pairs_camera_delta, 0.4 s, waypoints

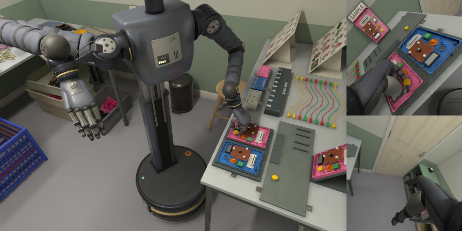R -231 15 705, 7 73 68, 51 56 -65, 96, tips 15 -12 123, 21 106 124, 4 106 125, -13 107 122, -28 104 102. L 319 76 1203, -7 67 73, -75 -52 40, 8, tips 15 -31 125, 15 -64 126, 6 -44 70, -10 -41 61, -21 -40 55. Base. Camera 1740, -7 -73 -68

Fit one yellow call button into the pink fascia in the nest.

R: position x=+0 y=+0 z=+0 | L: position x=+2 y=+5 z=+4 grip=-8 thumb thumb_x=+0 thumb_y=-5 thumb_z=-1 index index_x=+1 index_y=+5 index_z=-1 middle middle_x=+0 middle_y=+0 middle_z=+0 ring ring_x=+0 ring_y=+0 ring_z=+0 little little_x=+0 little_y=+0 little_z=+0 | base forward=+0 left=+0 turn_left=+0.0
